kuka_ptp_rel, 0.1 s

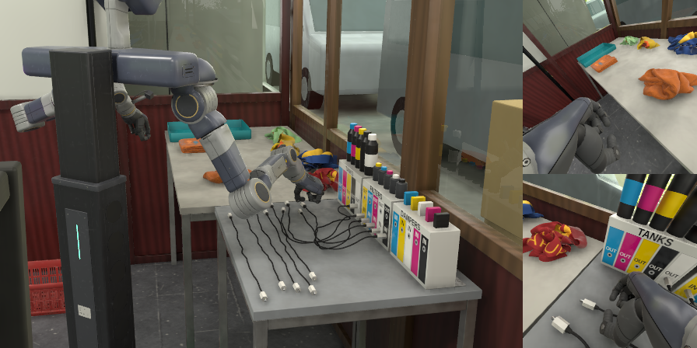R joints 79 34 -83 92 13 -58 66, 533 -349 32, 27 26 -93, 68 -73 0, 7, tips 17 31 107, 18 63 108, 6 43 74, -10 40 66, -21 39 59. L joints 79 69 -88 123 44 -75 72, 451 266 195, 11 -23 -97, -91 -42 0, 7, tips 18 -31 106, 18 -63 108, 7 -44 74, -10 -40 66, -21 -40 59. Torso joints 607. Base. Camera -1259 -1146 692, 84 46 -28, 48 -88 0

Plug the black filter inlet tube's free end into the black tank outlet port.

R: PTP_REL {A1 -2.28, A2 0.29, A3 -0.17, A4 -2.05, A5 -1.18, A6 1.53, A7 1.65}
R: GRIP(7.7)
L: PTP_REL {A1 -0.05, A2 0.02, A3 0.03, A4 -0.07, A5 0.04, A6 0.00, A7 -0.02}
L: GRIP(6.9)
